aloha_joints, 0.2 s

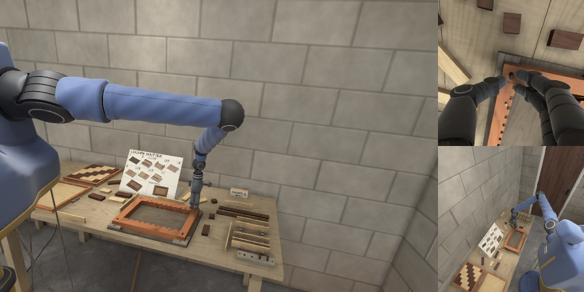R joints 51 91 -87 103 -57 -6 -68, 422 -732 79, -4 3 -100, -98 21 5, 14, tips 0 -19 176, 15 18 178, -15 17 178. Torso joints 919. Base. Camera -637 -641 790, 94 -18 -29, -16 -98 9
[0.894, 1.590, -1.518, 1.805, -0.992, -0.098, -1.183, 0.09, 0.000, -0.019, 0.176, 0.015, 0.018, 0.178, -0.015, 0.017, 0.178, 0.919, 0.000, 0.000, 0.000]

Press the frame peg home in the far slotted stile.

[0.890, 1.624, -1.514, 1.845, -0.984, -0.114, -1.178, 0.09, 0.000, -0.019, 0.176, 0.015, 0.018, 0.178, -0.015, 0.017, 0.178, 0.919, 0.000, 0.000, 0.000]
